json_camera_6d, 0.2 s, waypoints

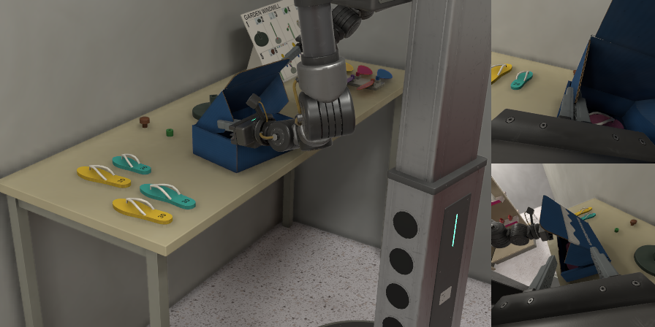R 126 -261 1969, -70 64 -31, -63 -34 70, 64. L -55 -101 1853, -73 -16 66, 67 -36 65, 2. Base. Camera 802, 1 -91 -42
{"right": {"position": [0.126, -0.261, 1.969], "rotation": [-0.346, -0.688, -0.638, -0.626, -0.337, 0.704], "gripper": 0.064}, "left": {"position": [-0.055, -0.101, 1.853], "rotation": [-0.132, -0.917, -0.375, 0.665, -0.363, 0.653], "gripper": 0.002}, "base": [0.000, 0.000, 0.000]}

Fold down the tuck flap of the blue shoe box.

{"right": {"position": [0.107, -0.308, 1.933], "rotation": [-0.470, -0.498, -0.729, -0.692, -0.304, 0.655], "gripper": 0.064}, "left": {"position": [-0.055, -0.100, 1.853], "rotation": [-0.136, -0.917, -0.376, 0.664, -0.366, 0.652], "gripper": 0.005}, "base": [0.000, 0.000, 0.000]}
